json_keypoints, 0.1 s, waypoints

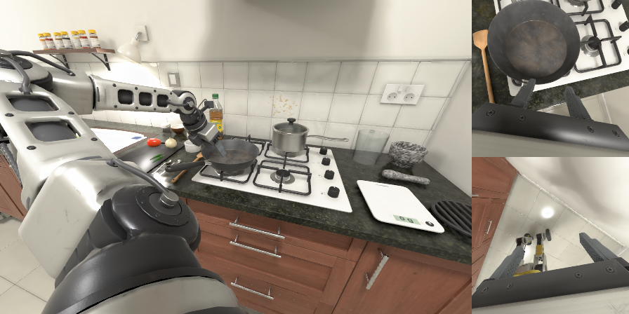R 388 -308 285, 0 0 -100, 0 -100 0, 110. L 275 623 158, 49 18 -85, 35 -94 1, 59. Camera 81 82 424, 40 79 -46, 89 -45 0
{"right": {"points": [388.5, -308.5, 404.7, 388.4, -243.4, 284.8, 388.5, -373.4, 284.7]}, "left": {"points": [216.7, 601.7, 260.3, 289.4, 586.4, 158.2, 261.5, 660.0, 157.6]}}

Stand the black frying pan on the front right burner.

{"right": {"points": [388.5, -308.4, 404.7, 388.5, -243.4, 284.7, 388.6, -373.4, 284.7]}, "left": {"points": [176.4, 625.4, 260.4, 248.5, 609.9, 157.8, 221.5, 683.8, 157.9]}}
